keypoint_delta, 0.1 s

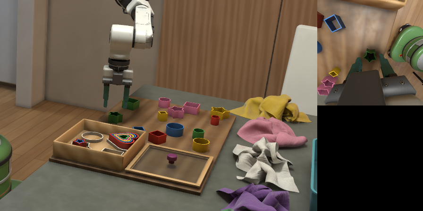R -83 564 1652, 0 100 0, -100 0 -6, 53. Base. Camera 643, 3 32 95, 99 -11 0

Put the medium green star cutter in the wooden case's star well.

R502506507500500500500500501 B500500500
